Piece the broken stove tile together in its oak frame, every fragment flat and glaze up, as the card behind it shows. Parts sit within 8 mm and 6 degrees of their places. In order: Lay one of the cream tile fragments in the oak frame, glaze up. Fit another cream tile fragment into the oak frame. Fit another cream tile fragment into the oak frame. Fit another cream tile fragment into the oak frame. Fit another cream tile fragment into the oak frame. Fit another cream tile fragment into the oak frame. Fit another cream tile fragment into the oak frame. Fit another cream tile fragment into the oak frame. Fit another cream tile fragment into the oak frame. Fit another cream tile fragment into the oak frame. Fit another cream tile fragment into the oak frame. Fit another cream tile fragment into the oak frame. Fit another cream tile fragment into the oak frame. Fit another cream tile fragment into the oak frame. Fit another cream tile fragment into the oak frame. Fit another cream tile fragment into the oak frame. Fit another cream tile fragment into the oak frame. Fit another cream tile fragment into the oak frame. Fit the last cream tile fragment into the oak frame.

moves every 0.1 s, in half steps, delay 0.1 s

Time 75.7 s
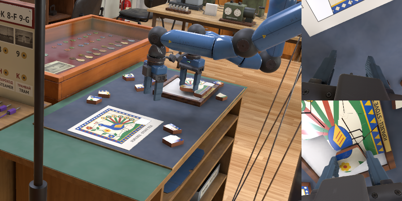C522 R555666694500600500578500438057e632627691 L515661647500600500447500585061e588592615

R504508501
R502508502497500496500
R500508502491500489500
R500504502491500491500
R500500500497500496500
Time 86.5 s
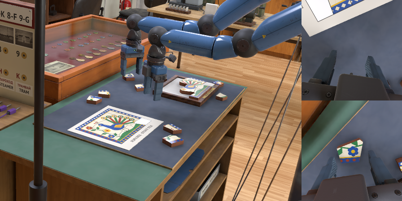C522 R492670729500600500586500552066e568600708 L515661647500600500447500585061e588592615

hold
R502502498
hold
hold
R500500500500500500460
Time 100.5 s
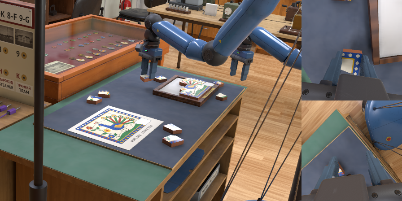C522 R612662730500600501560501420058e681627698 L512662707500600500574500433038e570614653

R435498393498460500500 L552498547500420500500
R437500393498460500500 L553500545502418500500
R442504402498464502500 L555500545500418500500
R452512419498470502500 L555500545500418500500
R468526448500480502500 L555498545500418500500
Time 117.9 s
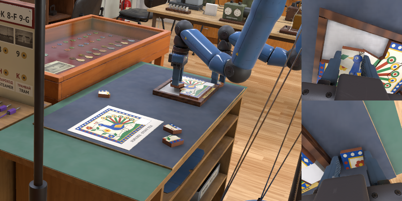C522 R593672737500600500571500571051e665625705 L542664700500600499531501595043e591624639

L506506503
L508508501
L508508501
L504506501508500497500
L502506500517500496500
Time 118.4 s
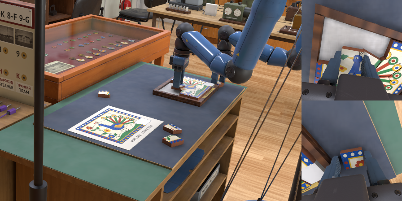C522 R593672737500600500571500571051e665625705 L544667701500600500531501595043e591624639

L500506498515500496500
L500502498508500497500
hold
hold
L500500500498500500510
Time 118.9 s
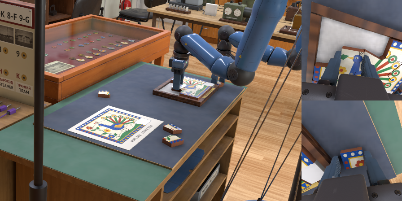C522 R593672737500600500571500571051e665625705 L544668700503600509531490595043e593625635

L500500500500500500506
hold
hold
L500498500498500500500
R500500500 L500492498490500503500
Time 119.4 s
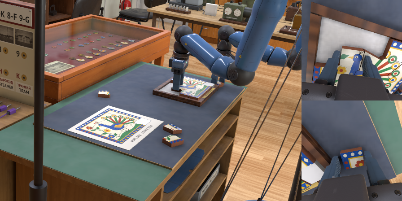C522 R593672737500600500571500571051e665625705 L544668700503600509531490595049e593625635

L499486496483500506500
L493476495487502504500
L483468492494508501515
L456474482498522500500
L427486471500534500500
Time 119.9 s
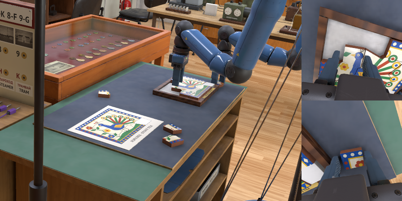C522 R593672737500600500571500571051e665625705 L542663699500600500533500594049e591624639

L402496461500546500500
L388498458500554500500
L383498455500556500500
L381498455500556500500
L381500455500558502500
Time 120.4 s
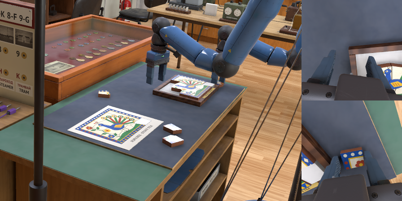C522 R592672737500600500571500571051e665625705 L516661689501600500570499571064e577620642

L381500455500558502500
L381498455500558502500
L383500457500556502500
L394510460500550502500
L410520464500544502500
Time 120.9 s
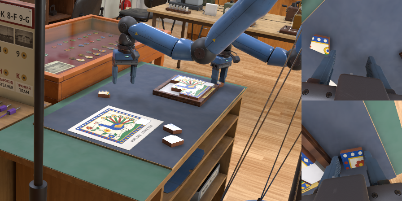C522 R592672737500600500571500571051e665625705 L483662677501600500597499525064e555609644

L439534476500530502500
L469546490500516502500
L490540499
L498524500
L500510500
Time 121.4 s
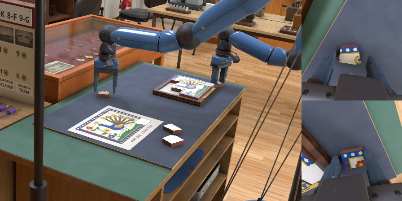C522 R592672737500600500571500571051e665625705 L469671671501600500600499501064e542598644

hold
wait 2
L500500500500500500460
L500500500500500500460
L500498500500500500460
hold
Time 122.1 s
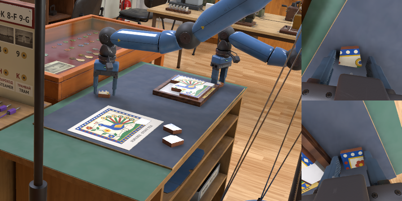C522 R592672737500600500571500571051e665625705 L469672671500600500600500501064e542598644

hold
L502500500500500500460
L500500500500500500490
L500500500500500500490
L500496500500500500490
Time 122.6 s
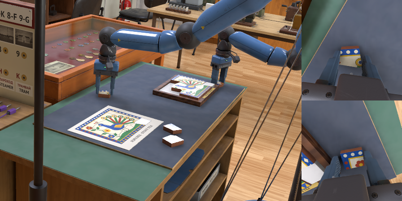C522 R592672737500600500571500571051e665625705 L469672671500600500600500501047e542598644

L500488500
L504476502
L511460507502496500500
L530454518502490500500
L556462533500480500500
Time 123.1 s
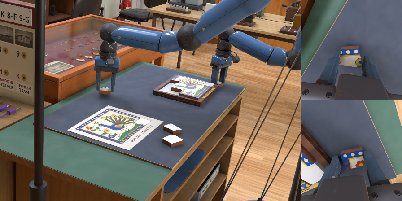C522 R592672737500600500571500571051e665625705 L469667672500600500600500502047e544600644

L582476549498472500500
L601488561500464498500
L612496569500460498500
L616500571500460498500
L614502569500460498500
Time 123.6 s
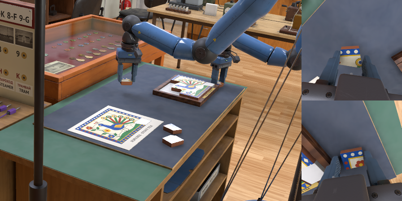C522 R592672737500600500571500571051e665625705 L492661685500600500595500530047e561612646

L614502569500460498500
L614500569500460500500
L614500569500460500500
L607502566500462498500
L595504559502466498500
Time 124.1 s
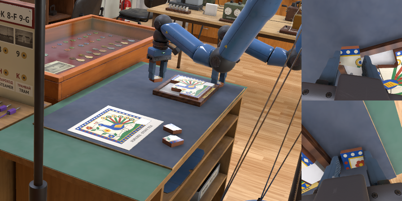C522 R592672737500600500571500571051e665625705 L523661704499600500578501563047e578619648

L573506546502474498500
L545506528500484498500
L521504513
L505502505500498500500
hold
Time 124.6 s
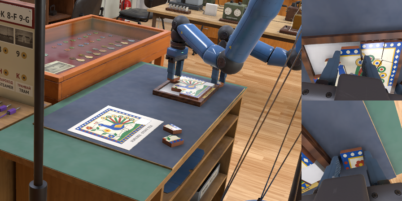C522 R593672737500600500571500571051e665625705 L540662714500600500563500577047e585620650

L500500500
hold
L500502500
L500504500
L500508500
L500510500
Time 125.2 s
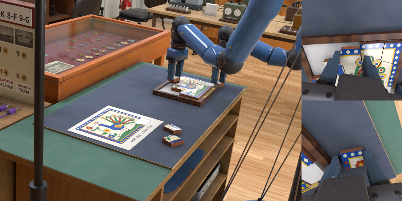C522 R593672737500600500571500571051e665625705 L540663715500600500563500578047e585620650

L500510500
L502508500
L504508501
L506508503
L504508502502500498500
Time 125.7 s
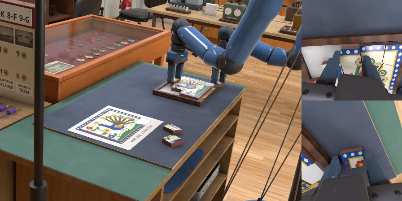C522 R593672737500600500571500571051e665625705 L540666715500600500563500578047e585620650

L500506500509500493500
L498506498513500490500
hold
hold
hold
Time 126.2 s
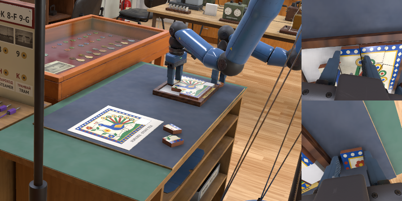C522 R592672737500600500571500571051e665625705 L541668715505600506563492578047e585621648

hold
L500500500500500500510
L500500500500500500506
hold
hold
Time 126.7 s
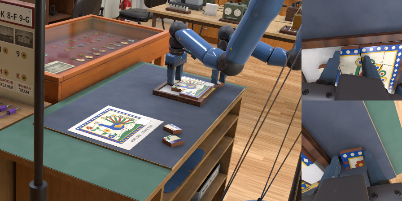C522 R593672737500600500571500571051e665625705 L541668715505600506563492577047e585621648

hold
hold
L500496500498500504500
L498490498491500509500
L497480492489500509500
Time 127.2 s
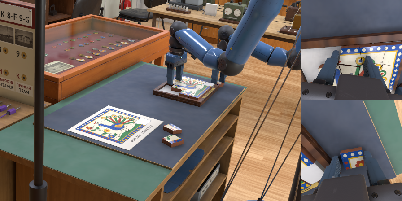C522 R592672737500600500571500571051e665625705 L540668715504600506563493578053e585621648

L498468486
L498470466498500502503
L496482433
L494494404500502500500
L493498384
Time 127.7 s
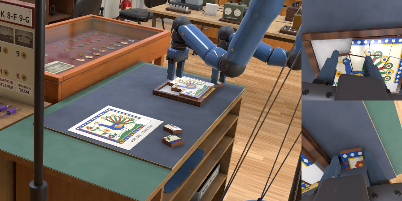C522 R593672737500600500571500571051e665625705 L540661707500600500563500578053e587622645

L492500376
L490500374498502500500
L492502374
L492502374498502500500
L492500372
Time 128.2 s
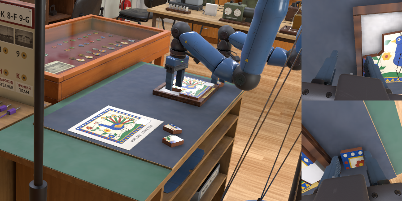C522 R592672737500600500571500571051e665625705 L537661673500600501564500577056e598626627

L490500372498502500500
L490502374
L490502372498502500500
L490500372
L490500372498502500500
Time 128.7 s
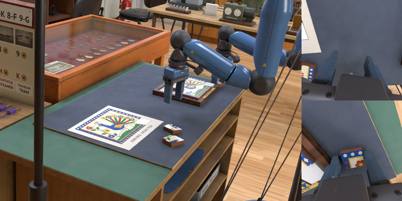C522 R593672737500600500571500571051e665625705 L535661639500600501566499576056e609627620

L491508380
L491518394498502502500
L494530421
L496546453
L497546477
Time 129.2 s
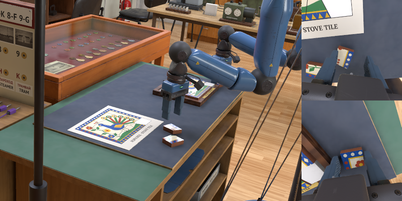C522 R592672737500600500571500571051e665625705 L533665609500600501567499575056e609627622

L499530492
L498516498
hold
L500500500500500500500
hold
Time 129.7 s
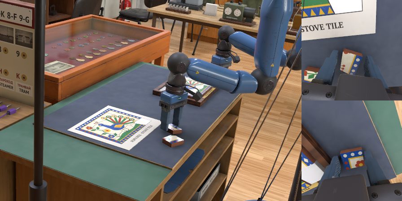C522 R593672737500600500571500571051e665625705 L533672606500600500567500575056e610627622

hold
L500500500500500500460
L500500500500500500460
L500500500500500500460
hold
L500498500500500500460
L500498500500500500461
hold
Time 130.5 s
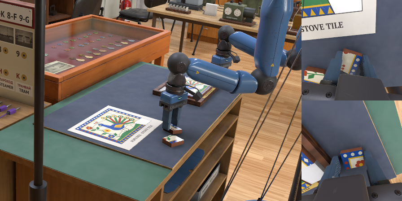C522 R592672737500600500571500571051e665625705 L533672606500600500567500575038e610627622

hold
L500496500
L500488500
L499474504500498500500
L501460510500494500500
L501456526500484500500
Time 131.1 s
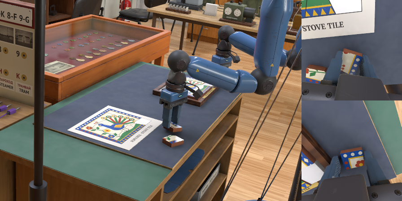C522 R592672737500600500571500571051e665625705 L533669607500600500566500575038e610627622

L500462550500470500500
L499476572500456500500
L501490589502446500500
L500496597502442500500
L500500599502442498500
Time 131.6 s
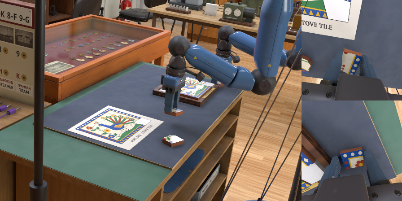C522 R593672737500600500571500571051e665625705 L533661622500600499539501592038e609627621

L500500599502440498500
L501500599502440500500
L501500599502440500500
L499500601502440500500
L500500599502440500500
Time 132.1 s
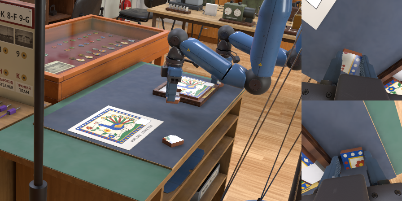C522 R592672737500600500571500571051e665625705 L533661649500600500483500599038e604627622

L500500599502440500500
L500500599502440498500
L499500601502440498500
L499498601500440500500
L500498599500440500500
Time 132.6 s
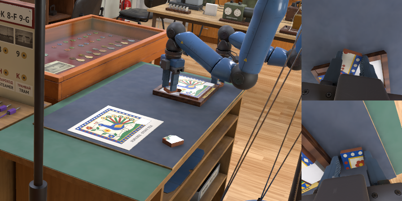C522 R592672737500600500571500571051e665625705 L533661676500600500433500574038e593626630

L498500593502444500500
L500504583502450500500
L500504561502462500500
L500506534502478500500
L500504514502490500500
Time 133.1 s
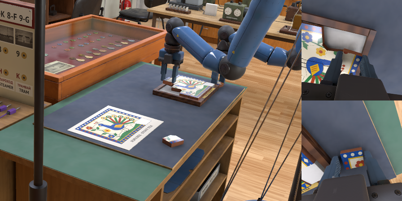C522 R592672737500600500571500571051e665625705 L533662699500600500406500535038e585622642

L499502504
hold
hold
L500498500
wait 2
L500504502
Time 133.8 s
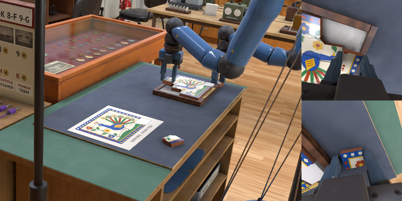C522 R592672737500600500571500571051e665625705 L532663701500600500405500531038e585622643

L499508504
L499510504
L500508502
L502508500
L504508501
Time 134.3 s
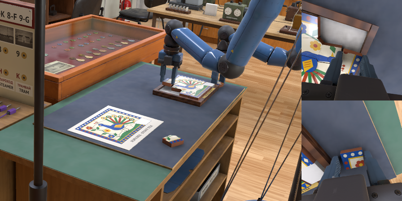C522 R592672737500600500571500571051e665625705 L532665702500600500405500531038e585622644

L504508502
L504508502
L502508502497500492500
L498506502494500483500
L496504501494500483500
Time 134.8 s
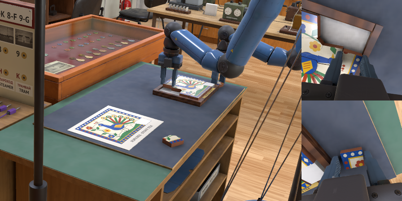C522 R593672737500600500571500571051e665625705 L533667703504600499405504531038e584622644

L498502500497500490500
hold
hold
hold
hold
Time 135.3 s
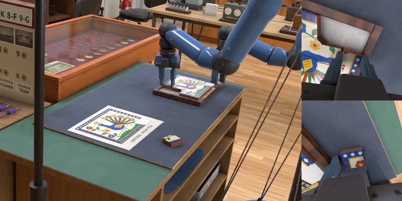C522 R593672737500600500571500571051e665625705 L533668703511599497405511530038e581620647

L500500500500500500510
L500500500500500500506
hold
hold
hold
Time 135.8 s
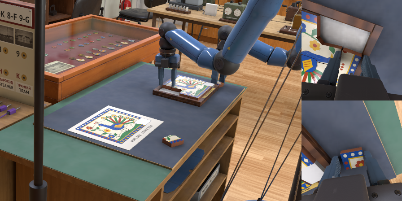C522 R592672737500600500571500571051e665625705 L533668703511599497405511530044e581620647

hold
L500498500501500504500
L496492501504500515500
L496482499506500519500
L499472490504500513500
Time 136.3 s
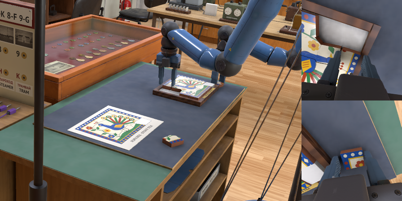C522 R592672737500600500571500571051e665625705 L532667703504600499405504531044e582621646

L500468470501504504521
L500478437500510502500
L502492405500514500500
L504498377498516500500
L504500361498518500500
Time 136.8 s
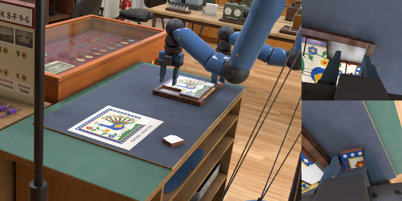C522 R592672737500600500571500571051e665625705 L532661687500600501407500538044e588624637

L504500357500520500500
L504500357500520500500
L504500359498520500500
L504502357498520500500
L504502357498520500500
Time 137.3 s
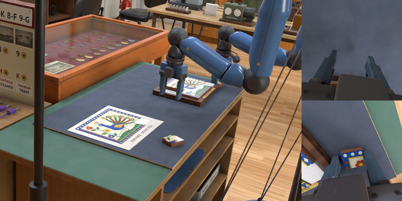C522 R593672737500600500571500571051e665625705 L533661648500600501416499554065e603627622

L504500357498520500500
L504500357496520499500
L504500357496520499500
L502502357498520500500
L502506361498518500500
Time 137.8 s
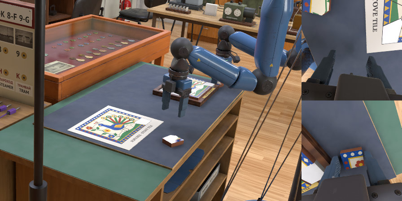C522 R593672737500600500571500571051e665625705 L535661609500600501428499569065e610627622

L502514375498516500500
L503526400498514500500
L500540436496510499500
L500546468
L500536488
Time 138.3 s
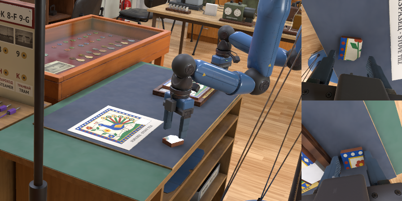C522 R592672737500600500571500571051e665625705 L535668583500600501437500578065e603627621

L501520496
L500508500
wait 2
L500500500500500500460
L500500500500500500460
L500500500500500500460
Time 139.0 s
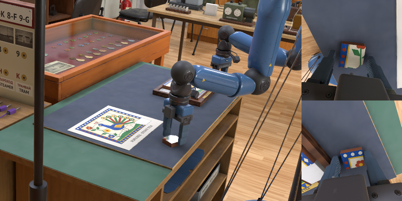C522 R593672737500600500571500571051e665625705 L535672583500600500437500578065e604627621

hold
L500500500500500500460
L500500500500500500490
L500498500500500500490
L500494500502500500490
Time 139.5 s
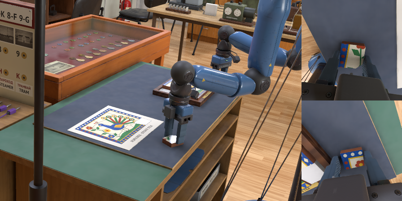C522 R593672737500600500571500571051e665625705 L535672583500600500437501578047e604627621

L500486500
L501470506500502500500
L502456516500506500500
L502456547500514500500
L504466581500524500500
